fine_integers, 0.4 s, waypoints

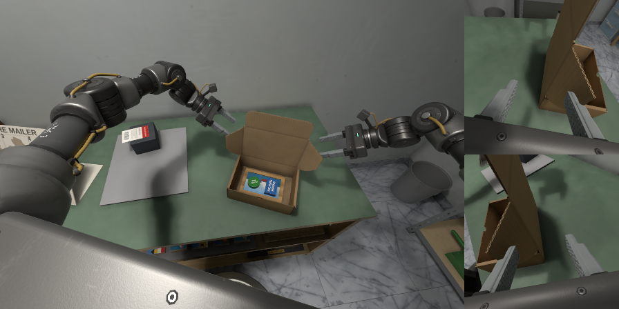R 630 -177 998, 1 82 -57, 100 -3 -2, 66. L 641 169 1001, -4 -82 -57, -100 4 1, 66. Base. Head 15 52. Camera 124 19 1515, 59 16 -79, 26 -97 0
62969,-17714,99824,-16759,-16090,-8509,6623,64150,16938,100055,16031,-16530,8291,6616,0,0,0,2625,9068

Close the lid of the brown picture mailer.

59599,-13764,99895,-17127,-15810,-8710,6222,60514,13166,100215,16354,-16266,8475,6216,-6,0,-8,2623,9069
